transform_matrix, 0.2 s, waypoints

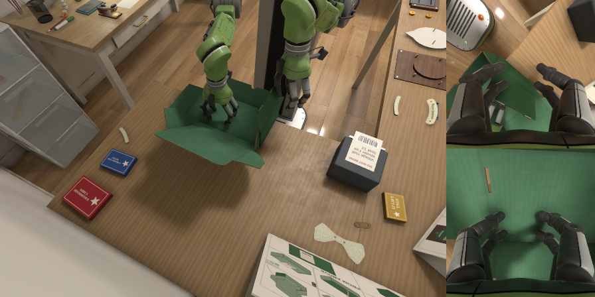R 486 -61 818, 1 0 -100, 0 100 0, 52, tips 19 -33 146, 18 36 146, -18 33 146, -18 -33 147. L 429 154 936, 11 10 -99, 74 66 14, 50, tips 18 33 146, 18 -33 147, -18 -31 147, -18 33 146. Base. Camera 946 219 1463, -45 -27 -85, -44 90 -6
right matrix: -1.000 0.000 0.009 0.486 0.000 1.000 0.001 -0.061 -0.009 0.001 -1.000 0.818; gripper: 0.052; thumb: 0.019 -0.033 0.146; index: 0.018 0.036 0.146; middle: -0.018 0.033 0.146; ring: -0.018 -0.033 0.147
left matrix: -0.666 0.738 0.108 0.429 0.746 0.659 0.096 0.154 0.000 0.145 -0.989 0.936; gripper: 0.050; thumb: 0.018 0.033 0.146; index: 0.018 -0.033 0.147; middle: -0.018 -0.031 0.147; ring: -0.018 0.033 0.146
base: 0.000 0.000 0.000

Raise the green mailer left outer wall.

right matrix: -1.000 -0.004 -0.002 0.482 -0.004 1.000 -0.002 -0.064 0.002 -0.002 -1.000 0.807; gripper: 0.055; index: 0.018 0.038 0.148; middle: -0.018 0.033 0.147; ring: -0.018 -0.039 0.149
left matrix: -0.866 0.499 0.017 0.435 0.499 0.866 0.022 0.130 -0.004 0.027 -1.000 0.925; thumb: 0.018 0.034 0.147; middle: -0.018 -0.030 0.147; ring: -0.018 0.033 0.147
